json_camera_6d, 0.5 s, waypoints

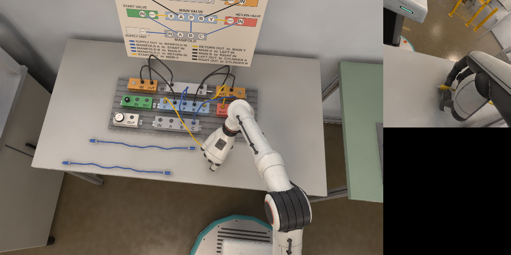R 116 138 1247, -2 31 95, -59 76 -26, 0, tips 24 53 153, 28 80 156, 9 62 90, -14 59 81, -31 59 73. Base. Camera 1230, 0 -32 -95
{"arm": {"position": [0.116, 0.138, 1.247], "rotation": [0.804, 0.569, -0.171, -0.594, 0.761, -0.261], "gripper": 0.000, "thumb": [0.024, 0.053, 0.153], "index": [0.028, 0.080, 0.156], "middle": [0.009, 0.062, 0.090], "ring": [-0.014, 0.059, 0.081], "little": [-0.031, 0.059, 0.073]}, "base": [0.000, 0.000, 0.000]}

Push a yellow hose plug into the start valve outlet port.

{"arm": {"position": [0.066, 0.113, 1.203], "rotation": [0.767, 0.641, -0.018, -0.617, 0.730, -0.294], "gripper": 0.000, "thumb": [0.028, 0.074, 0.142], "index": [0.030, 0.060, 0.144], "middle": [0.009, 0.064, 0.089], "ring": [-0.015, 0.061, 0.080], "little": [-0.031, 0.059, 0.072]}, "base": [0.000, 0.000, 0.000]}
